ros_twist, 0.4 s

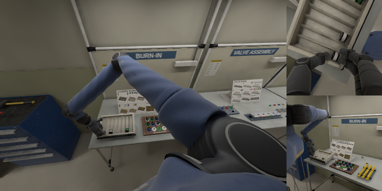R 720 -27 98, 6 -28 -96, -98 17 -12, 28, tips 0 -26 177, 15 25 178, -15 24 178. Base. Camera 128 -54 889, 62 -45 -64, -59 -81 0

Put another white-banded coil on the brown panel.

twist: {linear: {x: 0.029, y: -0.016, z: -0.006}, angular: {x: 0.00, y: 0.00, z: 0.00}}
gripper: {position: 0.028}
thumb: {thumb_x: 0.000, thumb_y: 0.000, thumb_z: 0.000}
index: {index_x: 0.000, index_y: 0.000, index_z: 0.000}
middle: {middle_x: 0.000, middle_y: 0.000, middle_z: 0.000}
cmd_vel: {linear: {x: 0.000, y: 0.000}, angular: {z: 0.000}}
